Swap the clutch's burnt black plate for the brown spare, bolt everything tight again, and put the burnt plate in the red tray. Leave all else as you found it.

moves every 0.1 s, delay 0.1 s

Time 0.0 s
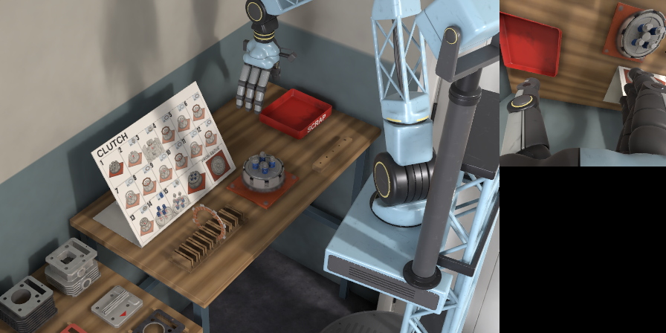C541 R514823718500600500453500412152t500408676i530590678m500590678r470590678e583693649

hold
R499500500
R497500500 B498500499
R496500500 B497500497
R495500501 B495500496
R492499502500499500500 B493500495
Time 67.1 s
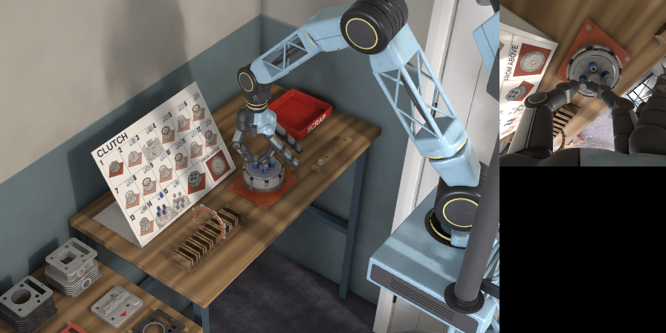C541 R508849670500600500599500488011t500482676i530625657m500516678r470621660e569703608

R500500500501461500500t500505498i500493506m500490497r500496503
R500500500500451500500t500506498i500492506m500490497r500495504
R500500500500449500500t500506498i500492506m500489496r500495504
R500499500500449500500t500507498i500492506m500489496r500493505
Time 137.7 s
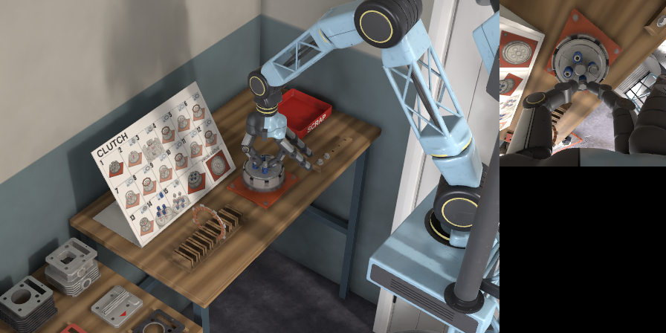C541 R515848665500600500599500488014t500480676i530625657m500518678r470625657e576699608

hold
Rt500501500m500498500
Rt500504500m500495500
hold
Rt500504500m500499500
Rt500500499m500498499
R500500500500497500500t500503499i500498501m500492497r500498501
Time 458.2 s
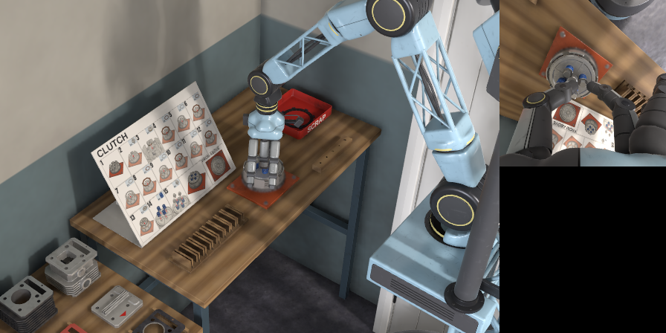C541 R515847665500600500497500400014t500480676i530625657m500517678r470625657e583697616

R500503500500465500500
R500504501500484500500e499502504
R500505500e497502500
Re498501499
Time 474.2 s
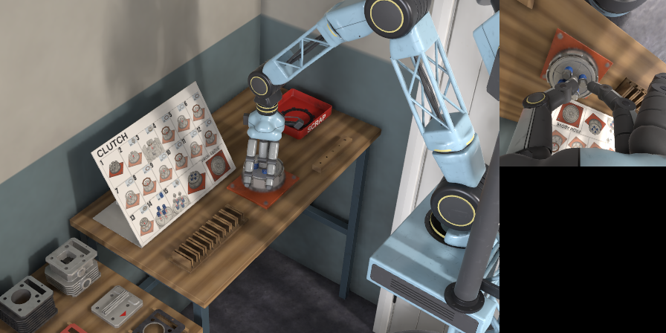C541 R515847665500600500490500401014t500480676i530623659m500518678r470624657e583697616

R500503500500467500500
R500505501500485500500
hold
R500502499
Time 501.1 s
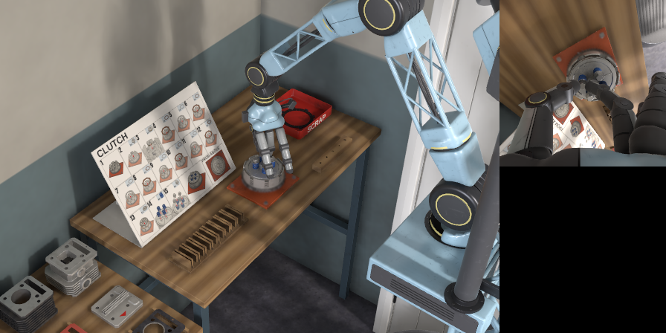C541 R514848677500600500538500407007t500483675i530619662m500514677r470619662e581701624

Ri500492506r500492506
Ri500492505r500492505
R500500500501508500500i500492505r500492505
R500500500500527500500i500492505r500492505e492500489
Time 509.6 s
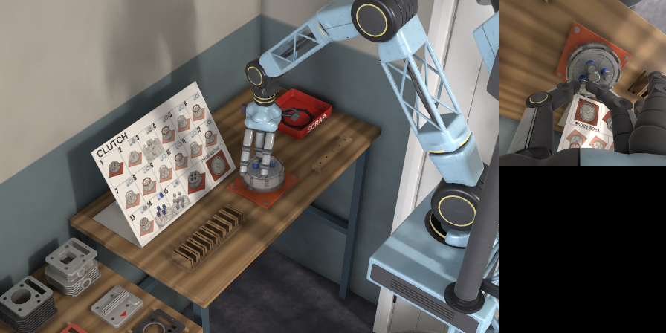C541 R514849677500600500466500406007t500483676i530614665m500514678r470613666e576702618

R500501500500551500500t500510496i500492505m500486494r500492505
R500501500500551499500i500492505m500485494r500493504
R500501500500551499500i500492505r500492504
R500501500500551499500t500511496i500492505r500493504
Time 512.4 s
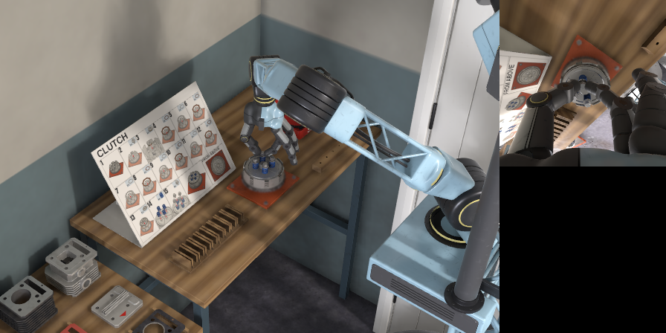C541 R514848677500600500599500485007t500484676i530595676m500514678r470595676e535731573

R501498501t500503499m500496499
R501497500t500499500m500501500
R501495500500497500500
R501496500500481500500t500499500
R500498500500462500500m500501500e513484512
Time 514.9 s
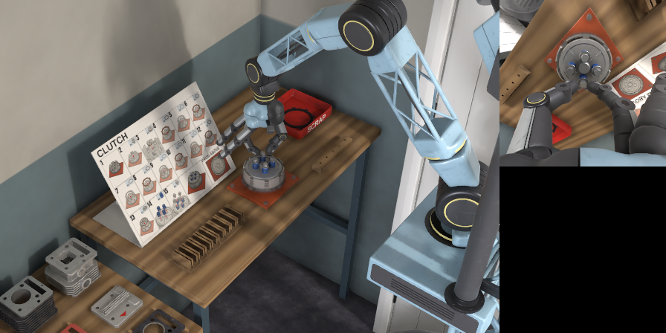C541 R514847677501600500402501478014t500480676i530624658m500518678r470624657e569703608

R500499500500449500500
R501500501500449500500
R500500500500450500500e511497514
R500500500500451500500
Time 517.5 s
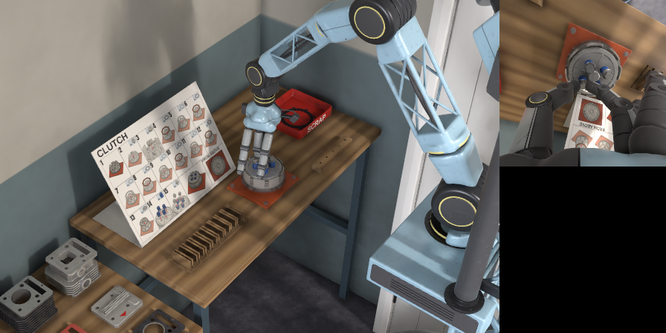C541 R514849677500600500458500409007t500483676i530611668m500514678r470610669e574702616

R500501500500551499500t500510496i500492504m500487495r500502499
R500501500500551499500i500494504m500486494r500502499
R501501500500551500500i500493504e485504483
R501501500500551500500i500493504r500501499
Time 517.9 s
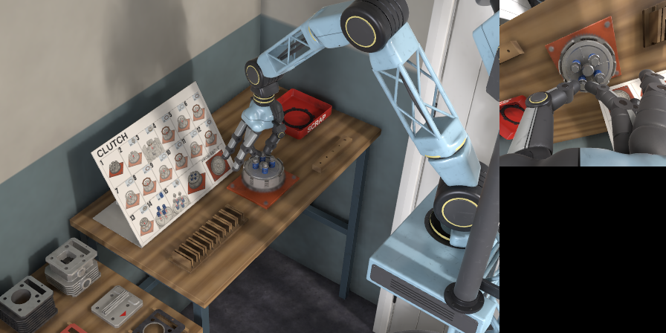C541 R514849677500600500408500460007t500484676i530604672m500514678r470608671e569703610

R501501500500551499500i500496502
R501501500500551499500i500497501r500499500
R501501500500551499500i500498501r500497502
R501501500500551499500i500497501r500495503e483509481
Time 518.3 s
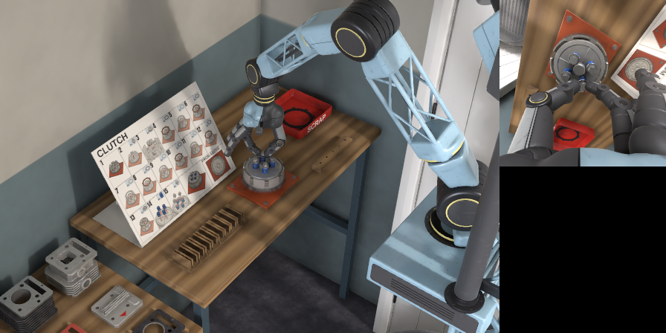C541 R514849677500600500405500531007t500484676i530599675m500514678r470608670e563705603

R501501500500551499500i500497501r500494503
R501501500500551500500r500497501
R501501500500552500500i500498501r500497501e483512481
R501501500500552500500r500496502
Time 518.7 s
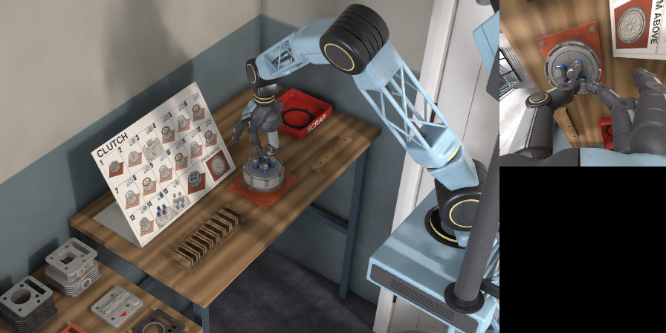C541 R514849677500600500450500586007t500484676i530595676m500514678r470602673e557709596

R500501500500551499500r500494503
R501501500499551499500e480516481
R501501500499551500500
R501501500500551500500r500497501
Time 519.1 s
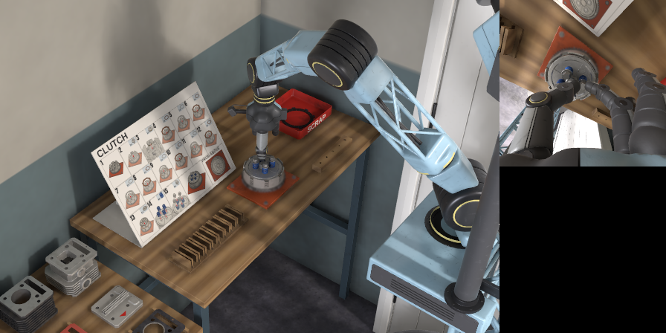C541 R514848677500600500520500598007t500484676i530594677m500514678r470597675e550714588

R501501500500551500500e480519481
R500501500500551499500
R500502500500550499500
R501502500500549500500
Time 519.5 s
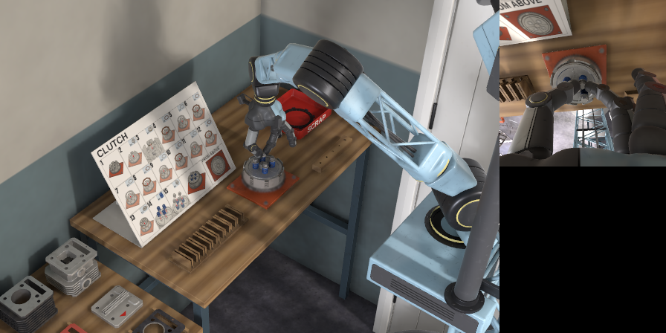C541 R514848677500600500580500560007t500484676i530594677m500514678r470594676e542722580

R501502500499549500500e482523485
R501501500499546500500
R500501501500530500500
hold
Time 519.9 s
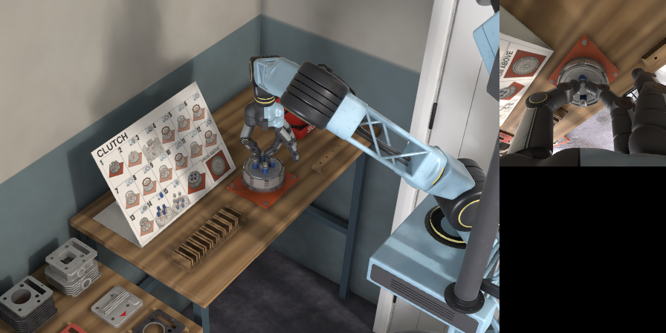C541 R514848677500600500600500496007t500483676i530594677m500514677r470594676e535730574

hold
hold
R501500500t500505498m500493498
R501498500t500499500m500499500
R501497500m500501500
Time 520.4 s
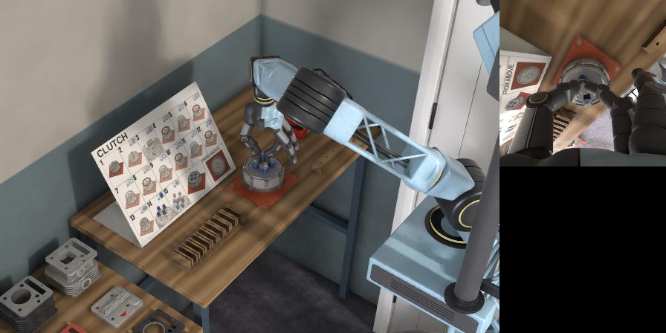C541 R514848677500600500599501486007t500483676i530594677m500514678r470594676e535731573

R500496501500497500500
R500496501500481500500t500500499m500501500
R500498500500463500500t500499500m500501500e512484511
R501499500500452500500t500498500m500502500
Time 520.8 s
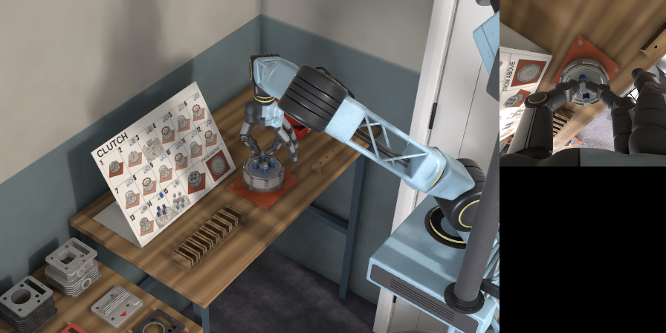C541 R514847677500600500600500495010t500482676i530594677m500515678r470594676e536729574

R500500499500450500500i500511494r500511494
R500500500500451500500i500514493r500514493e517480517
R500499501500450500500i500517491m500501500r500520489
R500499500500449500500i500516490m500501500r500517490
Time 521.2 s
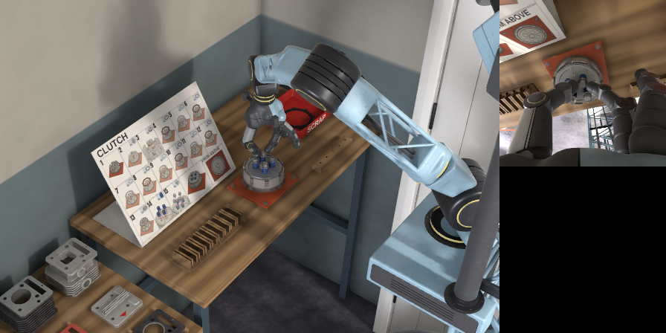C541 R514847677500600500580500559013t500481676i530602673m500517678r470602673e543721580

R500499500500449500500i500513491r500513491e519483518
R501500499500449500500t500499500r500507494
R500500499500449500500i500507494r500505496e517486518
R500499500500449500500i500505496r500505496
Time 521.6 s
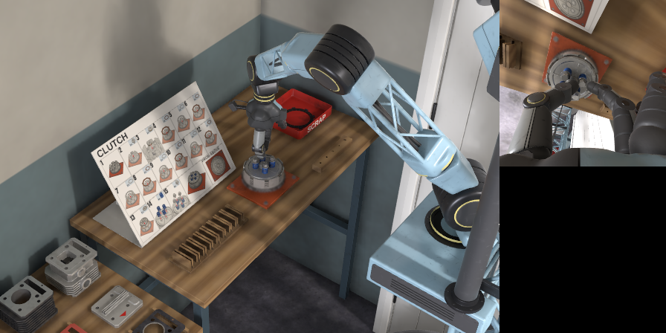C541 R514847677500600500521500598014t500480676i530619662m500518678r470619662e550714588

R500499501500449500500i500504496
R500500500500449500500r500504496e516489518
R501500500500449501500i500502498
R500500500499449500500i500503497r500502498
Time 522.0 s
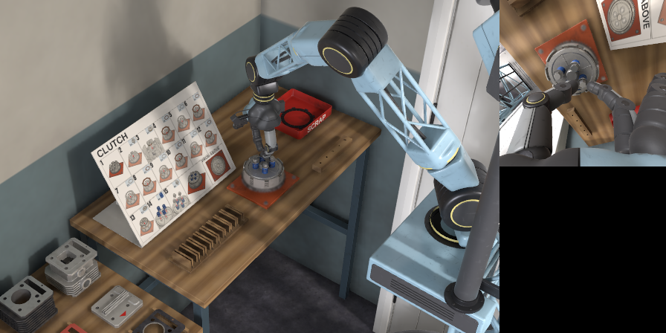C541 R514847677500600500451500587014t500480676i530621660m500518678r470623659e557708595

R501500500500449500500i500503497e515493517
R500500500500449500500i500505496
R500500499500449500500
R501500501500449500500i500505496
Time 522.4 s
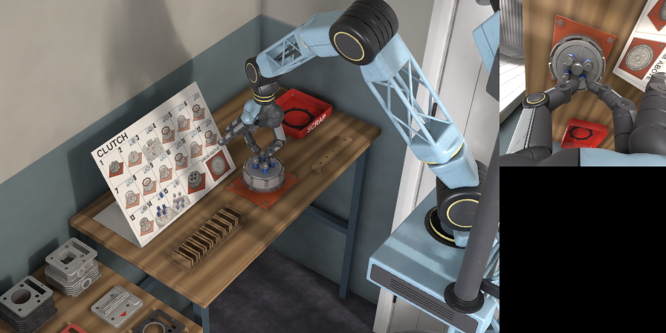C541 R514847677500600500405500532014t500481675i530620661m500518678r470625657e564705602

R500500501500449500500i500504496e513495515
R500500499500449500500i500502498
R500500499500449500500
R501500501500449500500e512496515
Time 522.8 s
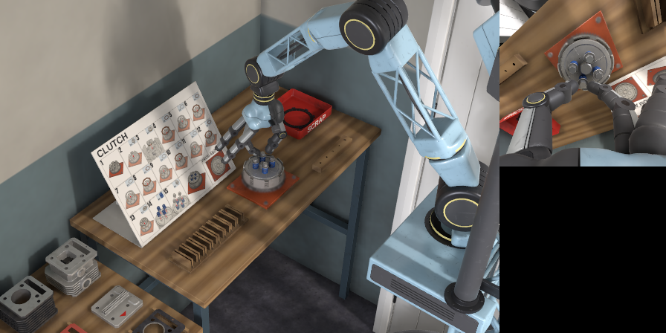C541 R514847677501600500408501461014t500480676i530625657m500518678r470625657e569703609

R500499501500449501500
R499500500500450500500
R500500500500450500500
R500500500500451500500e510499513
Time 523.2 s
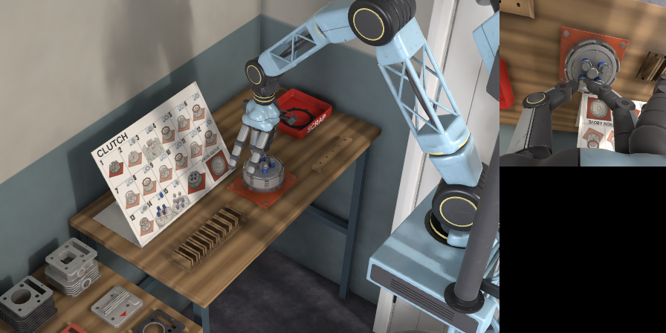C541 R514847677500600501457501410014t500480676i530625656m500518678r470625657e575701615

R500501500500451500500
R500501500500452500500
R500503500500467500500
R501504500500486500500
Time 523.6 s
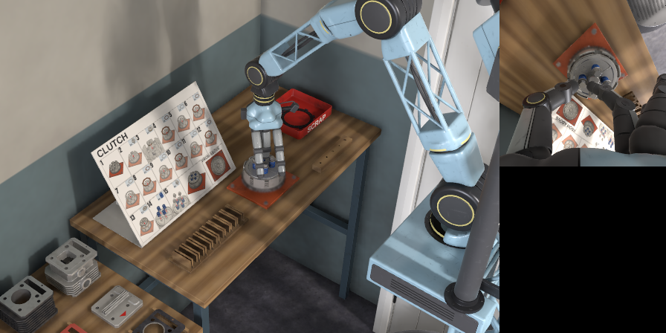C541 R514848677500600501525501403014t500480676i530625656m500518678r470625657e579701621

R500504499
hold
hold
hold
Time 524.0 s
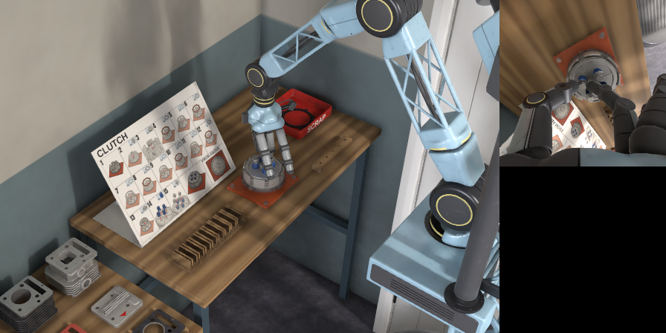C541 R514849677500600501537501407014t500480676i530625656m500518678r470625657e579701622

R499500500499499500500m500499500
Rt500504500m500496500
Rm500495500
Rt500504500m500499500
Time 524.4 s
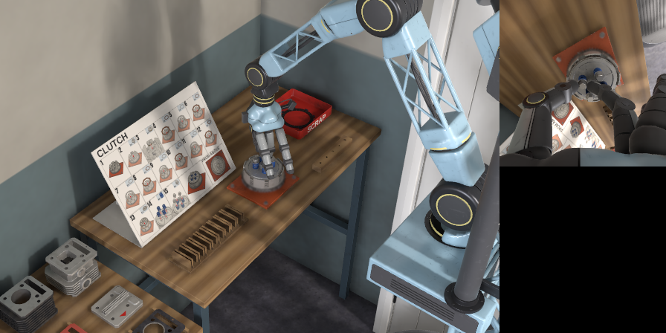C541 R514849677500600500538500407013t500480676i530625656m500517678r470625657e579702623

Rt500499500m500499499
R501500500500504500500t500504498i500497503m500492497r500497503
R501500500500521500500t500505498i500494505m500490496r500494505e494500491
R500500500500539500500i500494505r500493506
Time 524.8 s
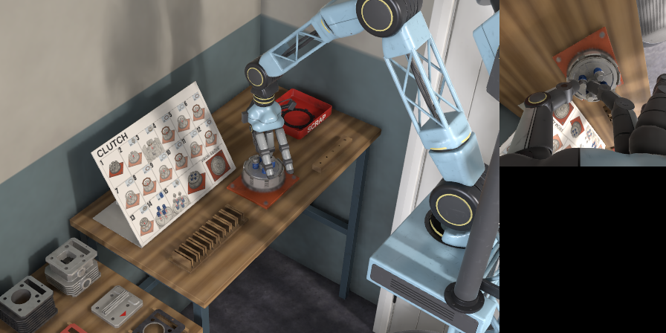C541 R514849677500600500536500407010t500482676i530625657m500516678r470625657e579701623

R500501500500549500500t500506498m500491497
R500501500500552500500t500507498i500494504m500490497r500494504
R500500500500552500500t500508497i500493505m500489496r500494504
R500501500500551499500i500493505m500488496r500494504e485503483
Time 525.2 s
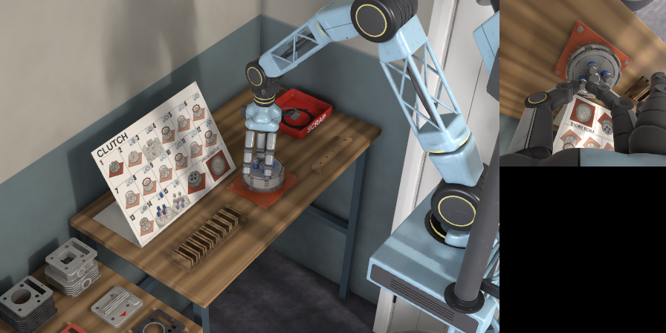C541 R514849677500600500475500403008t500483676i530618662m500514677r470618663e575702617

R500501500500551499500t500509496i500494504m500488495r500495504
R500502500500552499500t500510496i500495503m500487495r500495504
R500502500501552500500t500511496i500496503m500486494r500495503
R501501500501551500500t500512495i500496503m500484493e485505481
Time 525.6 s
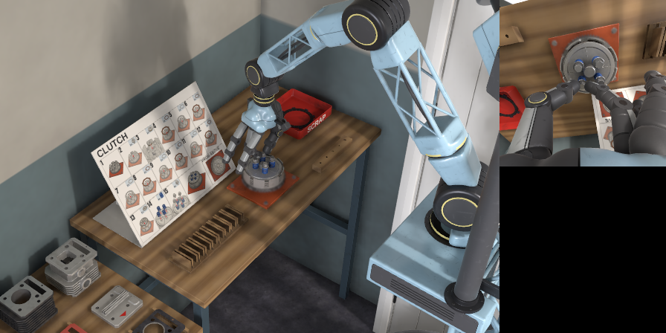C541 R514849677500600499417500445007t500483675i530610668m500513677r470611668e570703611

R501501500500551499500i500496503m500483493r500497502
R500501500500552499500t500513495i500496502m500482492r500497502
R501501500500552499500t500513494i500496502m500481491r500496502
R501501500500551500500t500514494i500496502m500480491r500496502e483509482
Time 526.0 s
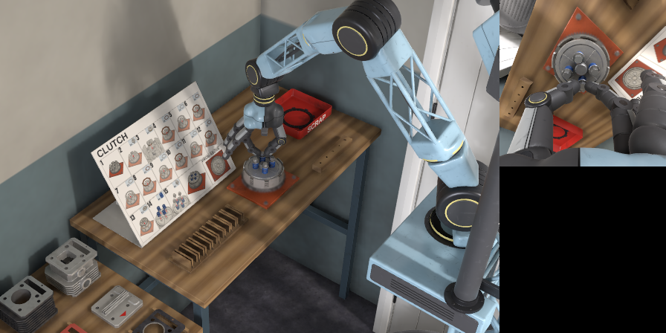C541 R514849677500600500401500514006t500484675i530606671m500513677r470607670e564705604

R501501500500551500500t500515494i500497502m500478490r500496502
R501501500500551500500
R501501500499552499500t500516493i500497502m500476489r500496502
R500501500499552499500i500496502m500475488r500496502e481513481
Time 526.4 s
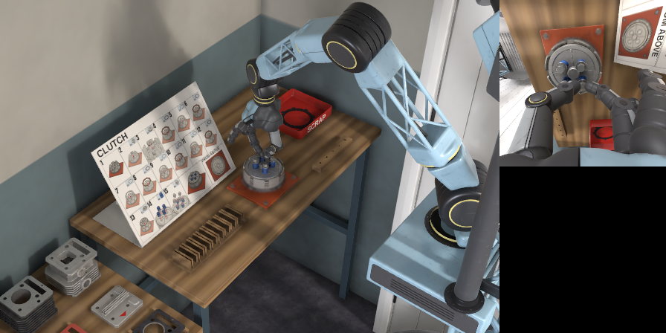C541 R514849677500600500436499577006t500484675i530602673m500514677r470602673e558708597

R500501500500551499500t500517492m500474487r500496502
R501501500500545500500i500497501m500473487r500496502
R501501500500527500500i500497501
R501501500500510500500
